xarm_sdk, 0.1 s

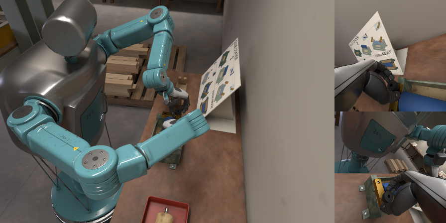R 506 -93 117, 0 0 -100, -61 79 0, 34, tips 15 22 124, 24 71 125, 7 72 125. L 506 83 117, -1 -1 -100, -71 -70 1, 34, tips 15 -22 124, 24 -71 125, 6 -71 126. Base. Camera 581 -613 767, -13 72 -68, 98 19 2
right.set_servo_cartesian([505.7, -92.8, 117.2, 179.9, 0.0, -142.4])
right.set_gripper_position(305)
right.move_thumb(15.1, 22.1, 124.4)
right.move_index(24.3, 71.3, 125.0)
right.move_middle(6.6, 71.7, 125.2)
left.set_servo_cartesian([505.9, 83.0, 117.0, 179.2, -0.2, -45.3])
left.set_gripper_position(304)
left.move_thumb(15.3, -22.0, 124.3)
left.move_index(23.5, -71.3, 125.4)
left.move_middle(6.3, -71.2, 125.6)
base.move(0.0, 0.0, 0.0)

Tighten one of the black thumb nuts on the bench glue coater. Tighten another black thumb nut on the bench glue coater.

right.set_servo_cartesian([505.9, -92.8, 117.2, 180.4, 0.0, -113.4])
right.set_gripper_position(306)
right.move_thumb(15.4, 21.5, 124.4)
right.move_index(24.3, 72.1, 124.9)
right.move_middle(6.6, 71.6, 125.2)
left.set_servo_cartesian([506.0, 83.1, 117.0, 179.7, 0.3, -16.3])
left.set_gripper_position(305)
left.move_thumb(15.2, -22.1, 124.3)
left.move_index(23.6, -71.7, 125.4)
left.move_middle(6.3, -71.3, 125.5)
